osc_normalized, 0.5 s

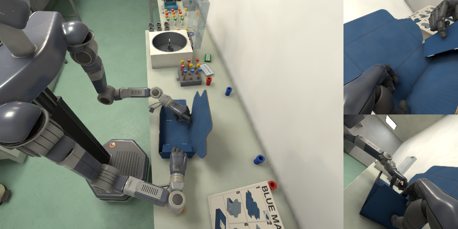R 491 -118 56, 3 68 -73, 2 73 68, 23, tips 15 20 124, 15 74 125, 6 43 74, -10 40 66, -22 39 59. L 544 76 32, 47 -31 -83, -69 45 -56, 27, tips 16 -18 106, 16 -76 107, 6 -44 75, -10 -41 66, -21 -39 60. Base. Camera 487 -425 838, -2 57 -82, 100 3 0

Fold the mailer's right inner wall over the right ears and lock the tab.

[0.000, 0.000, 0.000, 0.000, 0.000, 0.000, 0.83, 0.000, 0.000, 0.000, 0.000, 0.000, 0.000, 0.000, 0.000, 0.000, 0.000, 0.000, 0.000, 0.000, 0.000, 0.000, -0.196, 0.213, 0.134, 0.000, 0.000, 0.000, 0.44, 0.000, 0.000, 0.000, 0.000, 0.000, 0.000, 0.000, 0.000, 0.000, 0.000, 0.000, 0.000, 0.000, 0.000, 0.000, 0.000, 0.000, 0.000]
